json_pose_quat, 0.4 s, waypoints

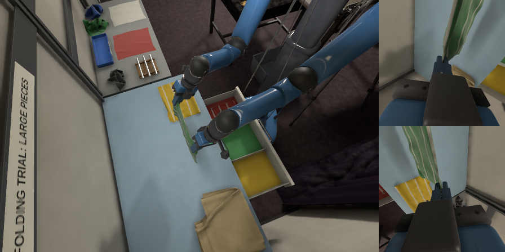R 654 -253 1111, 44 -25 -86, 76 -41 51, 6. L 764 -40 1102, 43 -26 -86, -79 35 -50, 4. Base. Camera 923 110 1826, -28 -30 -91, -67 74 -4
{"right": {"position": [0.654, -0.253, 1.111], "rotation": [0.228, 0.828, 0.495, 0.131], "gripper": 0.006}, "left": {"position": [0.764, -0.040, 1.102], "rotation": [0.116, -0.518, 0.814, -0.236], "gripper": 0.004}, "base": [0.000, 0.000, 0.000]}

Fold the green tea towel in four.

{"right": {"position": [0.655, -0.257, 1.109], "rotation": [0.225, 0.829, 0.494, 0.132], "gripper": 0.000}, "left": {"position": [0.769, -0.045, 1.108], "rotation": [0.133, -0.497, 0.827, -0.224], "gripper": 0.006}}
